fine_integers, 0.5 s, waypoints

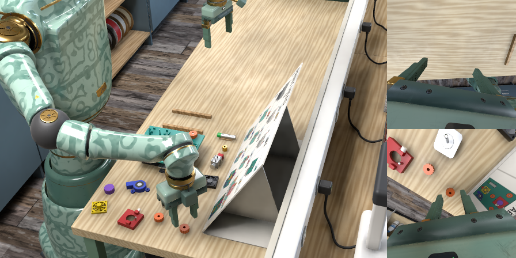R 568 -386 48, -1 0 -100, 63 78 -1, 42. L 432 317 151, 1 0 -100, -29 -96 0, 110. Base. Camera 973 -1252 1055, -31 73 -61, 94 34 -6
56768,-38639,4773,-10389,-29557,62,4215,43193,31658,15091,-31049,4637,-120,11000,0,0,0

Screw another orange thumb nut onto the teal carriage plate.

56922,-39128,4617,-10131,-29702,97,4215,43188,31693,15104,-31052,4638,-117,11000,11,17,-4
